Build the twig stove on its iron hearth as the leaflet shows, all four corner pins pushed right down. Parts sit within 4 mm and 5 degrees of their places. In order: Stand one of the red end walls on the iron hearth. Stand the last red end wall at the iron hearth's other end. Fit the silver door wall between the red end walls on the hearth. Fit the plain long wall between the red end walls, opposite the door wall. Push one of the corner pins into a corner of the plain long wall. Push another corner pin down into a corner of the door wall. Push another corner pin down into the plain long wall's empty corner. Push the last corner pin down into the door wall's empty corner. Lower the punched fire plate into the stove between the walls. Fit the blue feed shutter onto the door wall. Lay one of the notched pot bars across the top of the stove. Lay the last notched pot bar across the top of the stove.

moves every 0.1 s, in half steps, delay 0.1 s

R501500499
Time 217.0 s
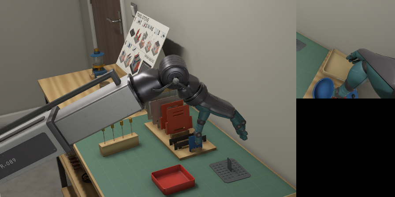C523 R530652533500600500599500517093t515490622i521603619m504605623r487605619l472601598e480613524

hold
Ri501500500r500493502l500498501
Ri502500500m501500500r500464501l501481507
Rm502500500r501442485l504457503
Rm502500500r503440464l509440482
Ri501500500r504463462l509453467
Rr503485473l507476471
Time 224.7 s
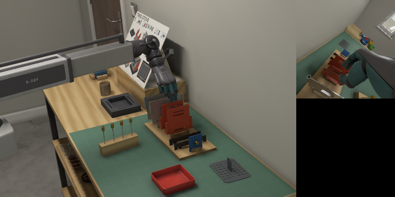C523 R504698711507600503538500408024t515528622i524567623m506567623r491532578l482532571e466648720

hold
hold
R501506499t500504500i500498500m500496500
R501516499i500497500
R501526499i500497500
R501532499t500503499i500501500m500498499
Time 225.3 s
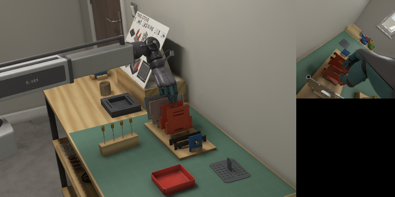C523 R504702711507600502539500408017t515532622i524565623m506563623r491532578l482532571e466651719

R501526499t501510497i499497499m500495498r500499498l501500498
R501518499t499500500i500498500m500499500r500499500l500501500
Rt500503499m500498500r500500499l501500500
Rt501508497i500496499m500496498r500499496l501500497
R500500500t500497501i501500500m500502500r500500501l501500501
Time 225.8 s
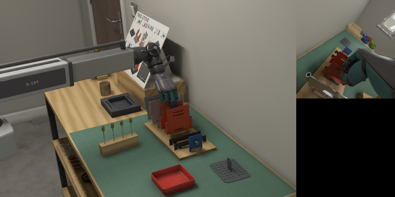C523 R504706711507600502539500408007t516538620i523562622m506559622r491531577l482532569e466655719

Ri500501500m500503501
Ri500502501r500501502l500501502
Rl500501501
Rt500502500i500501500m500499500
Rt500506500i500497499m500496500
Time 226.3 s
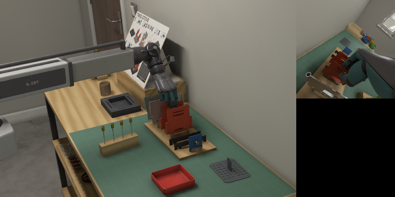C523 R504706711507600503539500408014t515534622i524563623m506562623r492532578l482532570e466655719

Rt500505500i500495499m500496500
Rt500504500i500496499m500496500
Rt500504500i500499500m500496500
Rm500496500
Rt500504500m500495500
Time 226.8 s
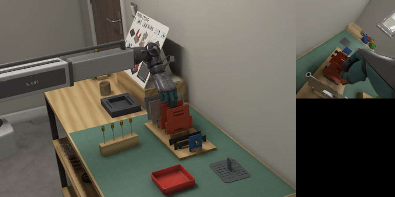C523 R504706711507600503539500408002t515540622i524559622m506556623r492532578l482533570e466655719

Rt500499500i500497499m501500500
Ri500496499m500501500
hold
Ri500502501
Ri500501501
Ri500498500
Ri500496499
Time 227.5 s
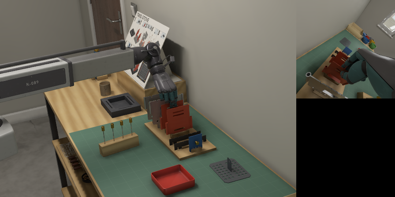C523 R504706711507600503539500408003t515539622i524557622m506556623r492532578l482533570e466655719

Ri500496499
Rt500505498i499499499m500497498
Rt501513495i499496499m500493497r500499496l501499497
Rt502520491i498492497m499490495l502499496
Rt503520491i498490497m499490496r500499496
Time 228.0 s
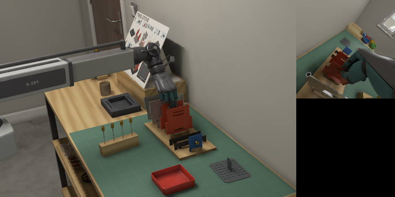C523 R504706711507600503539500408000t515542621i524555621m506554622r492531576l482532568e466655719

Rm499490495r500499496l502500496
Rr500499496l501499496
Rr500499496l501499496
Rr500499496l501499496
R501498501r500499496l501500496
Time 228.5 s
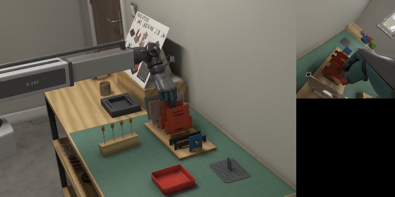C523 R504706711507600502539500408000t515541622i523554621m506554622r492530571l483531562e466655719

R501486501r500499496
R501472499r500499496l500500498
R501450499t502519491r500500496l500500498
R500426500
R500402500
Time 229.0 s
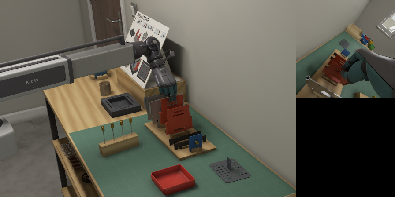C523 R504697711507600503539500408000t515541622i523554621m506554622r492528566l483530557e466650719

R499390501r500500497
R489390514
R476402530
R456428552503502500500
R438456574
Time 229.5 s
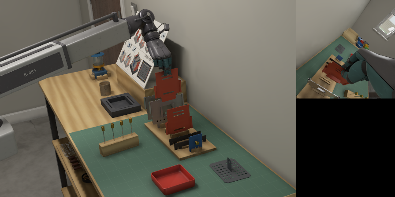C523 R500669716507600503538500408000t515541622i523554621m506554622r492528564l483530556e464625722

R425480587501502499500
R423496589503504497500
R421502591504504499500
R420502592
R420500592503502500500
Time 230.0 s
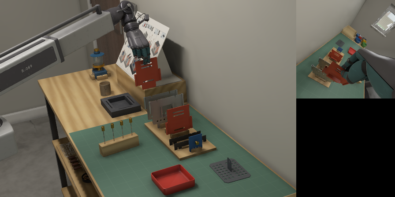C523 R476666742509599505536502407000t515541622i523553621m506554622r492528564l483530556e442620745

R420500592504504499500
R423502592
R424506591503502500500
R434524578
R446548562501502501500
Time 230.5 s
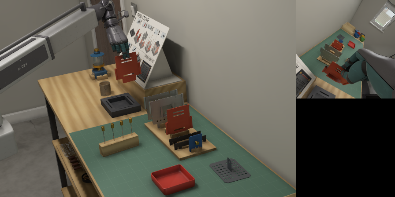C523 R456667765511599507533503406000t515541622i523553621m506554622r492528564l483530556e427620763

R466578540499502504500
R486602520494500506500
R499602507494500506500
R501590501497500506500
R503564497499500504500
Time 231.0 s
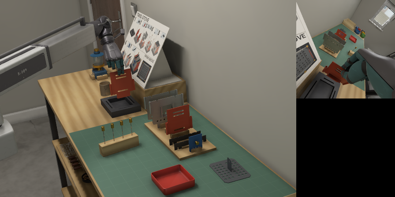C523 R449691773508600503532501405000t515541622i523553621m506554622r492528564l483530556e421639774

R503536497
R503514497
R501502499
hold
hold
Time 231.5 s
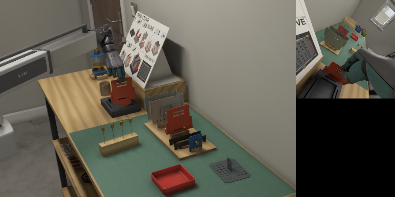C523 R449698773507600503532501405000t515541622i523553621m506554622r492528564l483530556e421648774

hold
hold
R503498497
hold
hold
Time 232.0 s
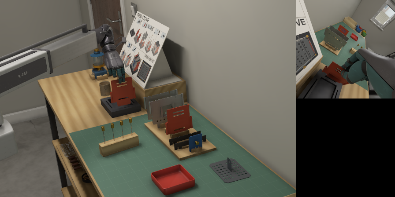C523 R449698773507600503532501405000t515541622i523553621m506554622r492528564l483530556e421648774

hold
R506502500499498501500
R511506500499496504500
R511508500497494506500
R508506500497496506500
R506502500500498503500
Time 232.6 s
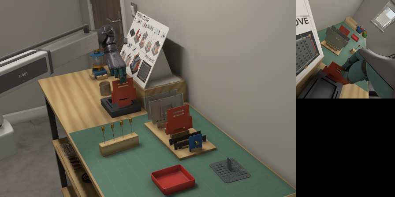C523 R451699773503600501535500406000t515541622i523553621m506554622r492528564l483530556e424649775

hold
R501500499
hold
hold
hold
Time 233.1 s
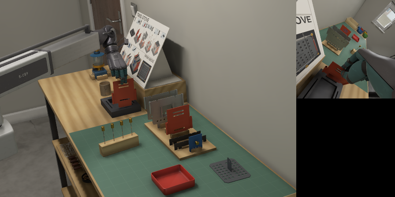C523 R451700773503600502536500407000t515541622i523553621m506554622r492528564l483530556e424649775

R500500500
R499502499
R499506499
R501508499
R503508500
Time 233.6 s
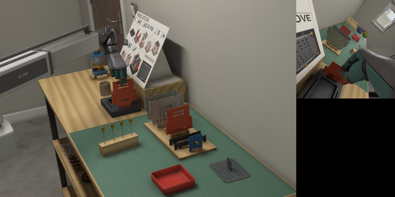C523 R451701773503600502536500407000t515541622i523553621m506554622r492528564l483530556e424651775

R503508500
R501504499
hold
hold
hold
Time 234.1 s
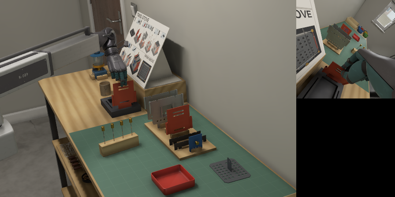C523 R451702773503600502536500407000t515541622i523553621m506554622r492528564l483530556e424652775

R496510496501498496500t501510496i499496499m500495498r500500499
R491520494504498493500t499500500i500501500m500499500r500500499
R494520494503500494500t500499500m500501500r499500500
R500516497r499500500
Rt500500499i500501500m500501499r500500499
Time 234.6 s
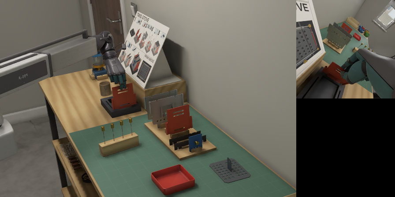C523 R450706772507600503536501407001t515539622i523555621m506555623r492528564l483530556e421655773

Rt500500499m500501499r500500499
Rt500496500i500505501m500505500r500500501l500500501
R501496499t500491500i500509502m500509501r500501505l500501505
R501484499t500490500i500510501m500510501r500501505l500499507
R503470497r499503507l500501509
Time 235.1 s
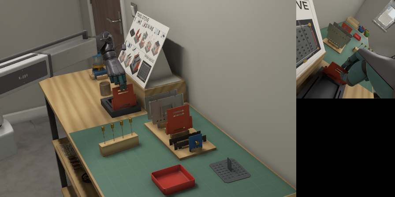C523 R450705772507600503536501407017t515532622i523563623m506564623r492529569l483531561e421654773

R507452493r499502507l500501504
R516442484r499501507l500501503
R532456462l500501502
R549478439500500503500l500501505
R565494421499498504500l500501505
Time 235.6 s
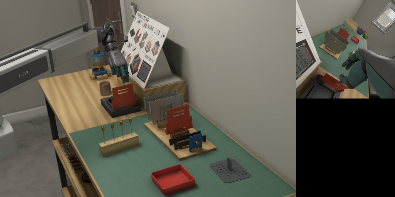C523 R456694764506600503536501407023t514528621i523566623m506567623r491531578l482532567e427644766

R576504406r500501500
R579508401499500501500
R579506401499500501500
R580506402499498501500
R580506402499498501500
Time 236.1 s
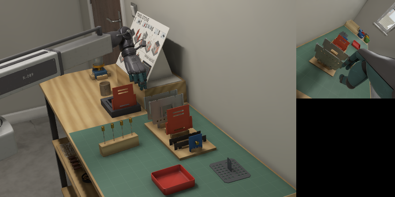C523 R477696738503600503538501407023t514528621i523566623m506567623r491532579l482532570e445646742

R579506401496500501500
R579506401
R579506404499500501500
R577504405
R572504414499498501500
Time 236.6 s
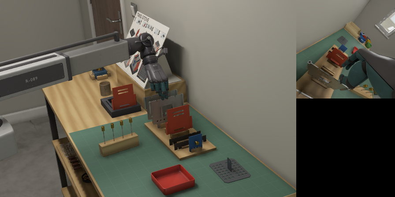C523 R499697711501600501538501407023t514528621i523566623m506567623r491532579l482532570e465647720

R561504425
R542504449
R527502470
R513500487
R503500497
